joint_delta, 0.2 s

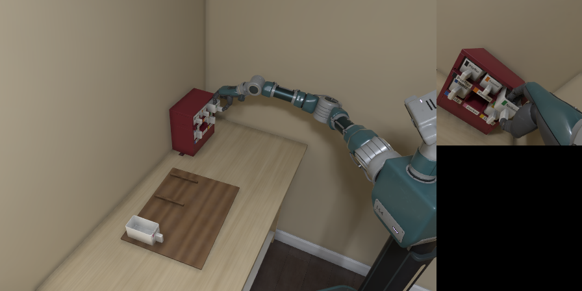R joints -42 80 55 64 72 -41 7, 430 -798 206, 26 -22 -94, 73 -59 34, 26, tips 16 25 124, 24 66 125, 7 66 125, -10 43 56, -22 42 51. Torso joints 707. Base. Camera 777 494 1050, -20 -75 -63, -97 24 2

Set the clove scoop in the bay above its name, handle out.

R500496504506494497503485t502523493i498489496m499491496r500500500l500500500 B500500500
